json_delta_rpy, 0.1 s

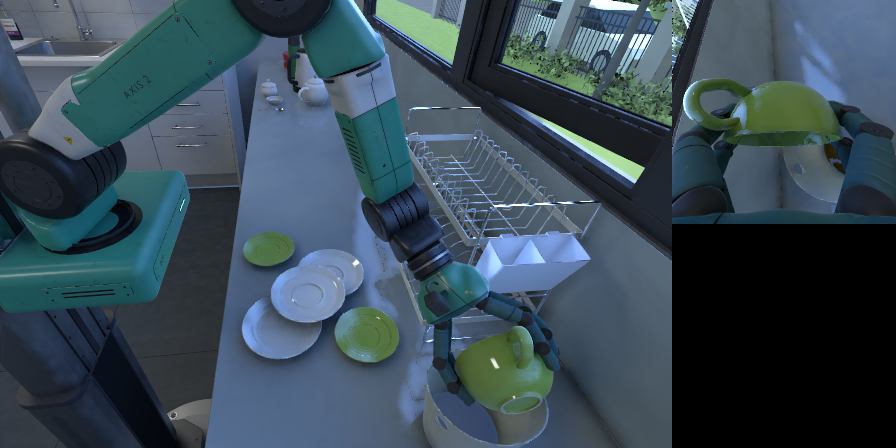R 624 -273 235, 45 -73 -51, -71 7 -71, 94, tips 18 -56 148, 18 53 147, -18 58 147, -18 -60 147. Camera 364 -480 648, 13 78 -61, 99 -14 4

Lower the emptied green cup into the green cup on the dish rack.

{"arm": {"position": {"x": -1.5, "y": 0.8, "z": 2.4}, "rotation": {"roll": 5.0, "pitch": -2.9, "yaw": -4.0}, "grip": 0.62}}
